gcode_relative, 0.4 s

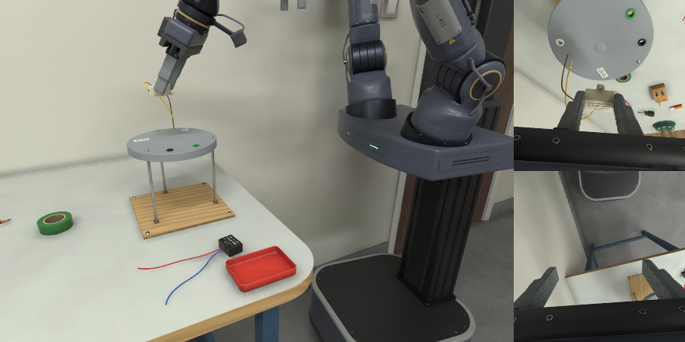R 363 -105 1226, 0 0 -100, 0 100 0, 110. L 716 129 1072, 46 -19 -87, 39 92 0, 37. Camera 742 838 1172, -26 -89 -38, -96 29 -1

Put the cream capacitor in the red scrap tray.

T1 G91 G1 X-0.1 Y-0.1 Z0.0
T2 G91 G1 X-26.4 Y51.9 Z4.0 A0.0 B-0.1 C-7.2 S29.2
